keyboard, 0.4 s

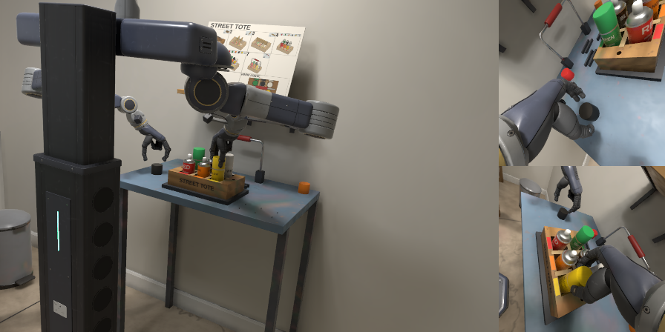R -77 330 1297, -2 100 1, -42 -2 91, 35, tips 17 19 124, 24 68 125, 8 70 124, -10 43 56, -22 42 51. L -345 390 1490, 0 100 0, -91 0 -42, 60, tips 15 -9 124, 24 -84 125, 6 -84 125, -10 -40 66, -21 -39 59. Base. Camera 460, 3 25 97, 99 -11 0

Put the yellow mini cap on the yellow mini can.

R> r5 x3 thumb -5 -51 22 index 4 22 7 middle 2 23 9 L> f1 w1
